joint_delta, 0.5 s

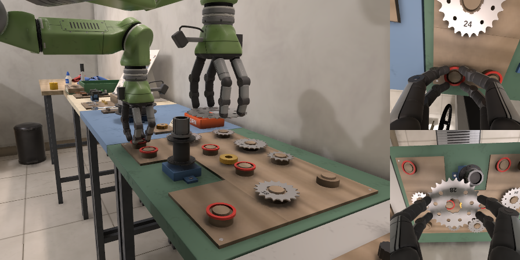R joints -25 -24 64 68 51 -136 -14, 417 -45 147, 1 0 -100, 1 100 0, 88, tips 19 -53 147, 18 51 147, -18 51 147, -18 -55 147. L joints 1 -40 47 85 145 110 -121, 334 199 28, 1 -1 -100, 9 -100 1, 16, tips 19 14 145, 18 -18 146, -18 -18 146, -18 18 146. Torso joints 842. Base. Camera 104 -527 245, 47 85 -25, 88 -48 1

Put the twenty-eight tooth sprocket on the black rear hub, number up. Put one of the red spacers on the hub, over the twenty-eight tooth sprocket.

R395430541521500505598485t500508501i500482500m500482500r500522500 L499501499499500498501485t499491496i500515494m500515494r500485494 B500500500
